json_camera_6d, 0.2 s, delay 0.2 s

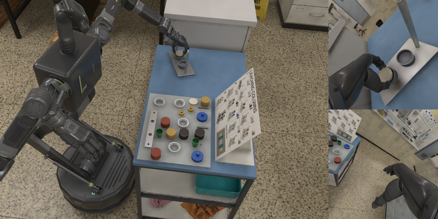R -268 125 1009, -4 65 76, 95 27 -18, 96, tips 15 -12 123, 21 106 124, 4 106 125, -13 107 122, -28 104 102. L 98 -367 1932, -3 59 80, -100 -3 -1, 43, tips 14 -18 124, 23 -76 125, 6 -76 125, -10 -43 56, -22 -42 51. Base. Camera 1283, 3 -65 -76
{"right": {"position": [-0.268, 0.125, 1.009], "rotation": [0.322, -0.709, 0.628, 0.946, 0.267, -0.184], "gripper": 0.096, "thumb": [0.015, -0.012, 0.123], "index": [0.021, 0.106, 0.124], "middle": [0.004, 0.106, 0.125], "ring": [-0.013, 0.107, 0.122], "little": [-0.028, 0.104, 0.102]}, "left": {"position": [0.098, -0.367, 1.932], "rotation": [-0.017, 0.803, -0.596, -0.999, -0.030, -0.013], "gripper": 0.043, "thumb": [0.014, -0.018, 0.124], "index": [0.023, -0.076, 0.125], "middle": [0.006, -0.076, 0.125], "ring": [-0.010, -0.043, 0.056], "little": [-0.022, -0.042, 0.051]}, "base": [0.000, 0.000, 0.000]}

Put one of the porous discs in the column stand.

{"right": {"position": [-0.268, 0.125, 1.009], "rotation": [0.322, -0.709, 0.628, 0.946, 0.267, -0.184], "gripper": 0.096, "thumb": [0.015, -0.012, 0.123], "index": [0.021, 0.106, 0.124], "middle": [0.004, 0.106, 0.125], "ring": [-0.013, 0.107, 0.122], "little": [-0.028, 0.104, 0.102]}, "left": {"position": [0.097, -0.361, 1.938], "rotation": [-0.016, 0.804, -0.595, -0.999, -0.030, -0.013], "gripper": 0.029, "thumb": [0.016, -0.033, 0.122], "index": [0.023, -0.067, 0.124], "middle": [0.006, -0.069, 0.123], "ring": [-0.010, -0.043, 0.055], "little": [-0.021, -0.041, 0.051]}, "base": [0.000, 0.000, 0.000]}
